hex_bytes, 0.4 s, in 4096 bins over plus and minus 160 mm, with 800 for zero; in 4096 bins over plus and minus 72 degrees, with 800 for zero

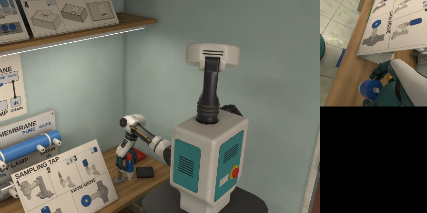R -121 1000 1549, 24 96 14, -83 28 -47, 46, tips 15 16 124, 24 77 125, 6 77 125, -10 40 66, -21 39 60. Base. Camera 1902, 1 40 91, 100 -3 0

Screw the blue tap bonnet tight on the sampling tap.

80A7F67FA7FC68F30785B800800800800800800800800800800800800800800800800800800
